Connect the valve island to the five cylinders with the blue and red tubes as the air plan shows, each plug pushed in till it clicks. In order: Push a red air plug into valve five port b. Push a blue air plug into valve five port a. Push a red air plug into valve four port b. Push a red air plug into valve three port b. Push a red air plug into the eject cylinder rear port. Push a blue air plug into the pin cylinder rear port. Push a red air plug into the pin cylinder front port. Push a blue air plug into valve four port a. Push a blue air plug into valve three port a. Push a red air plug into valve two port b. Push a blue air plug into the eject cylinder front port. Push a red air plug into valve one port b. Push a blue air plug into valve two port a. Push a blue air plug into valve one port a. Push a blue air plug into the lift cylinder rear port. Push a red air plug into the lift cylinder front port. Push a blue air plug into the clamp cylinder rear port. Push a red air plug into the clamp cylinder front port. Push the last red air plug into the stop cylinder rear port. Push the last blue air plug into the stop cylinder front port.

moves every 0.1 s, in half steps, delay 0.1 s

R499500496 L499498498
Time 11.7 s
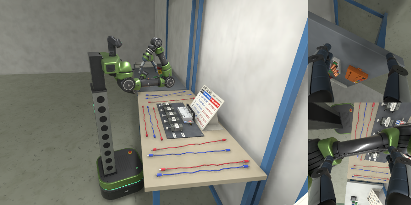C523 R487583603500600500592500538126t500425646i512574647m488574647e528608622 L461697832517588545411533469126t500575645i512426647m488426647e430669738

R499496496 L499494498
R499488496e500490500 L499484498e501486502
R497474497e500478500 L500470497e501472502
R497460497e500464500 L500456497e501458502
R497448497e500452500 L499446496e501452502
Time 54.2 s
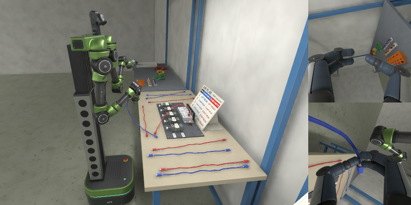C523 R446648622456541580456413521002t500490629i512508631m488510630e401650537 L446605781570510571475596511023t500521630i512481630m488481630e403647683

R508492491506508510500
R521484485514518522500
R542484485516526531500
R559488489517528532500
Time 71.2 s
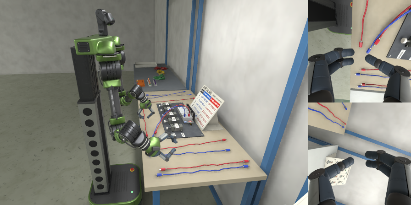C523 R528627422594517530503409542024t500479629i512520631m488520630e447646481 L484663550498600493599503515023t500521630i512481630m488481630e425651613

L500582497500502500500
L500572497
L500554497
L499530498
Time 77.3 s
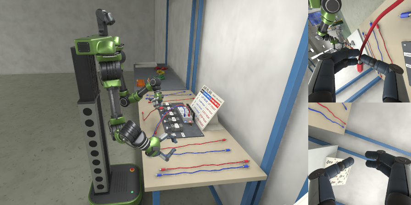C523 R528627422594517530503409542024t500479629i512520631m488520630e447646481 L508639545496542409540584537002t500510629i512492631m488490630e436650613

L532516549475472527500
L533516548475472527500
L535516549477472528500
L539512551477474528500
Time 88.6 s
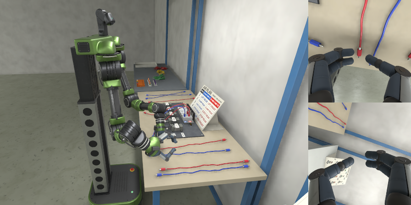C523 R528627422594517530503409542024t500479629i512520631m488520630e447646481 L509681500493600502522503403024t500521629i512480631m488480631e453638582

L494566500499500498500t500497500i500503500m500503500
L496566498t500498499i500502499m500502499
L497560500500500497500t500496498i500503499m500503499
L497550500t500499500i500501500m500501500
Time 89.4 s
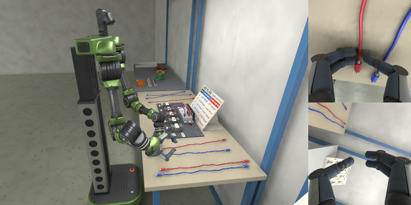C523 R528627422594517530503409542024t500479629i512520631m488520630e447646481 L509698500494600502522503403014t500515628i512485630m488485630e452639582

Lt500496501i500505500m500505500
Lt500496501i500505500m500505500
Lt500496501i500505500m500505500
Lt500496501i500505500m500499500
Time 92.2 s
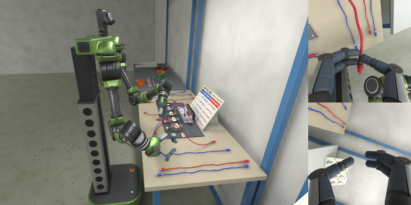C523 R528627422594517530503409542024t500479629i512520631m488520630e447646481 L514633495500594465470467411001t500509629i512492631m488491630e465631580

L498368507473532487500t500493496
L495368512471530485500
L492370515473530484500
L487370519472530482500
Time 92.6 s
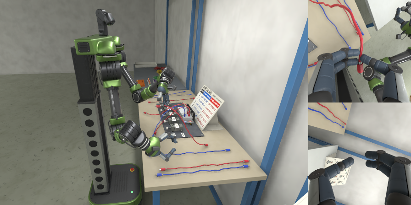C523 R528627422594517530503409542024t500479629i512520631m488520630e447646481 L515609495500586450451456425001t500509629i512492631m488491630e473625578

L486370523473528481500t500494496i500506496m500504498
L481372530472528479500t500495497i500506497
L479374537470526478500t500494496
L474384549469526476500t500493496i500507496m500505498
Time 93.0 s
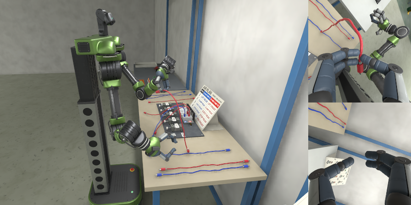C523 R528627422594517530503409542024t500479629i512520631m488520630e447646481 L513585499499577436433452443001t500509629i512492631m488491630e480618577

L471394564469524476500
L468412586469522474500
L467430602469520474500
L464448615468518472500
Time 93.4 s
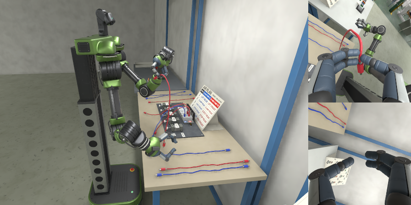C523 R528627422594517530503409542024t500479629i512520631m488520630e447646481 L508565509499563422419454463001t500509629i512492631m488491630e487614580

L464460621468516472500
L461472623468514472500
L460480625467514471500
L457490624467512471500
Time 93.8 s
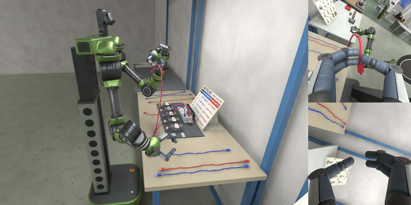C523 R528627422594517530503409542024t500479629i512520631m488520630e447646481 L502557530501546411409464480001t500509629i512492631m488491630e489618593

L455498626467510471500
L455506626467506471500
L455512626467506471500
L455518623465504472500
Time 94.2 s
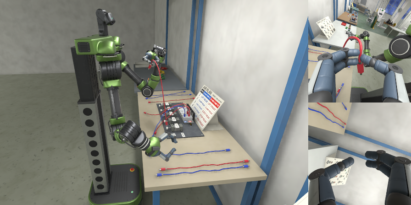C523 R528627422594517530503409542024t500479629i512520631m488520630e447646481 L495555552503527404402480491001t500509629i512492631m488491630e485626610

L455524623465502472500
L457530622464500470500
L458532620464496473500
L456536617464490473500
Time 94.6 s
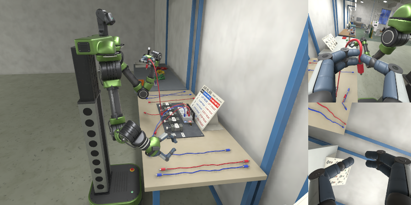C523 R528627422594517530503409542024t500479629i512520631m488520630e447646481 L488559573505505400400496495001t500509629i512492631m488491630e471637626

L455542613466484476500
L459552599470478481500
L467556578473472487500
L480542547482478492500
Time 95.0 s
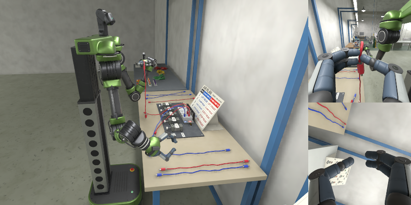C523 R528627422594517530503409542024t500479629i512520631m488520630e447646481 L481566594513483402402509486001t500509629i512492631m488491630e449646631

hold
hold
Li500505497m500504498
Lt500496498i500504498m500502499
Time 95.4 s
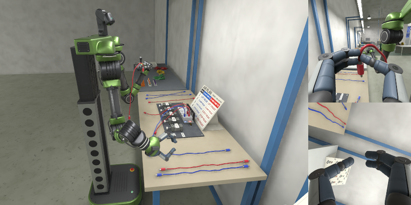C523 R527627422594517530503409542024t500479629i512520631m488520630e447646481 L478571599521475406404512475000t500509629i512493631m488491630e437650628

L497500503i500503498
L509520498498492504500
L531552490495478510500
L552578481496468514500i500503499
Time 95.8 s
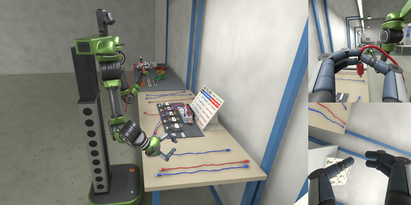C523 R528627422594517530503409542024t500479629i512520631m488520630e447646481 L479572599522475406404511474001t500510630i512493630m488490631e436650628

L567592474499464517500
L578592475504464517500t500495497i500504498m500504498
L587590481506464516500t500494496
L591586493509466513500i500505498m500505498
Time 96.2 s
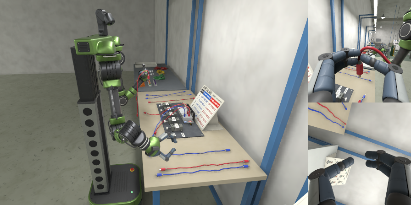C523 R527627422594517530503409542024t500479629i512520631m488520630e447646481 L491587595543476413411502455001t500510630i512493631m488490631e422651619

L596584504509466511500t500493495i500505497m500506497
L597582514511468509500t500492495i500506497
L596584520512470508500
L594582527512472505500
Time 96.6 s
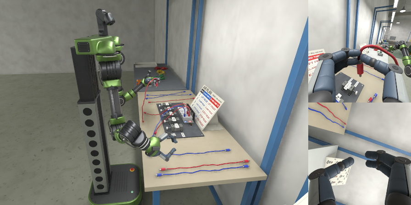C523 R528627422594517530503409542024t500479629i512520631m488520630e447646481 L509602595561484423421498438001t500509629i512493630m488490630e419651617

L594582533514472504500
L594580535513472502500
L594580538513472502500
L593578541510472502500
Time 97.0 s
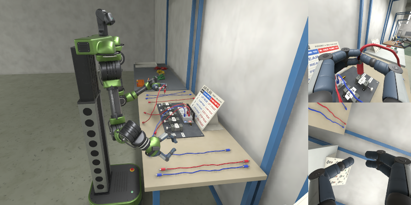C523 R528627422594517530503409542024t500479629i512520631m488520630e447646481 L526618600573491433433502426000t500509629i512493630m488490630e422651619

L593578544510470502500
L593578544510470502500
L593578544510470502500
L593578544508472503500
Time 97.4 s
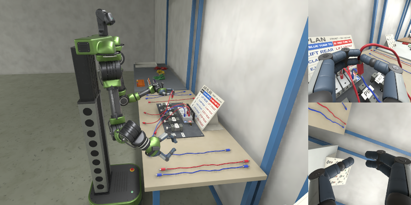C523 R528627422594517530503409542024t500479629i512520631m488520630e447646481 L544632607584495446446506416000t500509629i512493630m488490630e428651621

L593580544508472503500
L590582544507470505500
L588584541505470503500
L578580536504474505500
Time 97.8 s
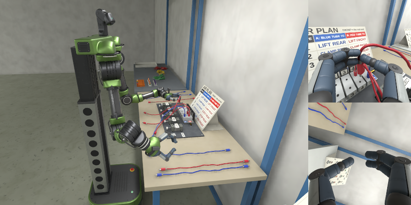C523 R528627422594517530503409542024t500479629i512520631m488520630e447646481 L561647614592499460461509409000t500509629i512493630m488490630e435650624

L564570529504478505500
L548554522504482505500
L533538517503486503500
L520524511503492503500t500495497i500504498m500504498
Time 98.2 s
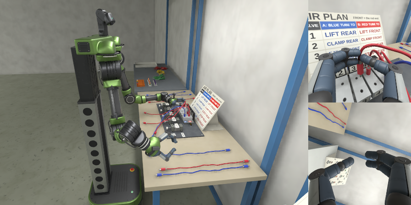C523 R528627422594517530503409542024t500479629i512520631m488520630e447646481 L573661620596502473473511404000t500509629i512493630m488490630e442649625

L512512508t500497498i500502499m500502499
L505506503501496502500
hold
L498500501
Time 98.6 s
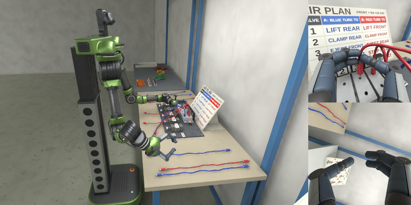C523 R528627422594517530503409542024t500479629i512520631m488520630e447646481 L576664621597503477476512404001t500510629i512493630m488490631e444648626

hold
hold
hold
L500500503499500498500
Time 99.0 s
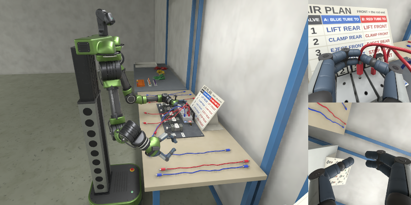C523 R528627422594517530503409542024t500479629i512520631m488520630e447646481 L576664621597504478477512403001t500510629i512493630m488490631e444648626

L503512503492500488500
L505522503489500481500
L505524503490500482500
L503516503
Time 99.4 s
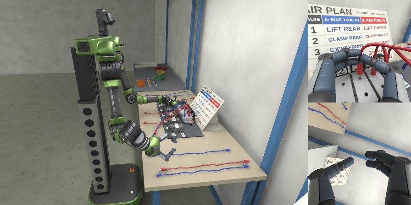C523 R527627422594517530503409542024t500479629i512520631m488520630e447646481 L577666621597498477478510403001t500510629i512493630m488490631e446648626

L500512503
L498512501
L498514501
L498512501
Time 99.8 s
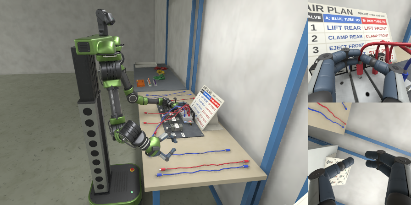C523 R528627422594517530503409542024t500479629i512520631m488520630e447646481 L577669621597493477478509403001t500510629i512493630m488490631e448647627

L498508501
Lt500496498i500503499
Lt500495497m500504498
Lt500494497i500504498
